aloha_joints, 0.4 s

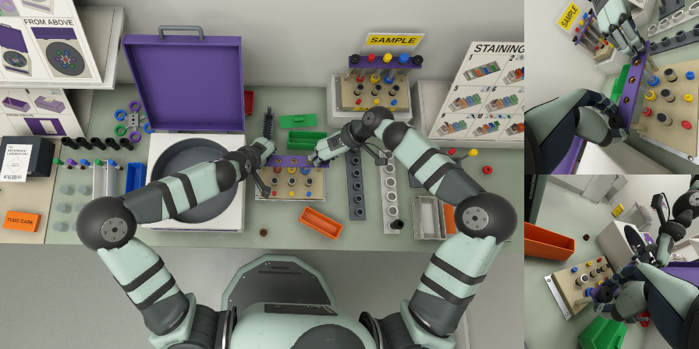R joints 127 20 35 85 4 -57 -101, 503 -81 142, 0 0 -100, -30 95 0, 32, tips 13 17 104, 20 61 106, 5 62 106, -8 33 55. L joints 136 29 45 116 31 1 -37, 497 85 141, -1 0 -100, -84 54 1, 32, tips 13 -17 105, 20 -61 105, 5 -61 105, -8 -34 55. Torso joints 667. Base. Camera 228 81 1036, 25 1 -97, 4 -100 0
[2.369, 0.501, 0.777, 2.023, 0.543, 0.019, -0.654, 0.39, 0.013, -0.017, 0.105, 0.020, -0.061, 0.105, 0.005, -0.061, 0.105, -0.008, -0.034, 0.055, 2.215, 0.357, 0.604, 1.484, 0.077, -0.986, -1.764, 0.40, 0.013, 0.017, 0.104, 0.020, 0.061, 0.106, 0.005, 0.062, 0.106, -0.008, 0.033, 0.055, 0.667, 0.000, 0.000, 0.000]

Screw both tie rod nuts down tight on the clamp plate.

[2.394, 0.120, 0.864, 1.967, 1.042, 0.015, 0.442, 0.40, 0.013, -0.017, 0.105, 0.020, -0.061, 0.105, 0.005, -0.062, 0.105, -0.009, -0.034, 0.055, 2.091, 0.044, 0.428, 1.078, -0.214, -1.588, -2.241, 0.40, 0.013, 0.017, 0.105, 0.020, 0.062, 0.106, 0.005, 0.062, 0.106, -0.008, 0.033, 0.055, 0.666, 0.000, 0.000, 0.000]
